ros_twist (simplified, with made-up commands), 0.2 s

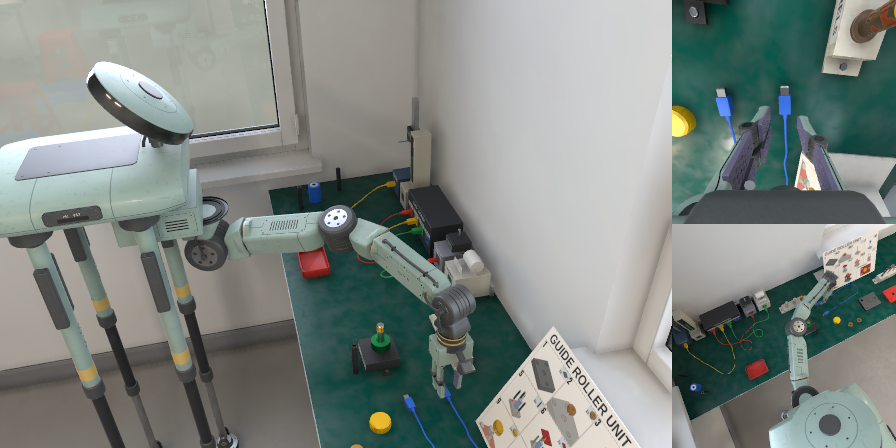R 737 -440 57, 0 0 -100, 100 10 0, 34. Base. Camera 361 -1349 1175, 12 82 -56, 98 -19 -6

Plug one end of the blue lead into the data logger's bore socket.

twist: {linear: {x: 0.002, y: 0.009, z: -0.075}, angular: {x: -0.01, y: -0.01, z: 0.09}}
gripper: {position: 0.034}
cmd_vel: {linear: {x: 0.000, y: 0.000}, angular: {z: 0.00}}
